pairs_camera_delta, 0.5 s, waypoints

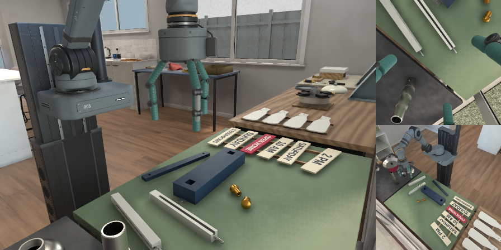R -6 -10 577, 2 95 32, 65 -26 71, 128. Base. Camera 489, -2 -95 -32

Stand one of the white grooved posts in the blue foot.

position x=+3 y=+119 z=+40 | base forward=+0 left=+0 turn_left=+0.0
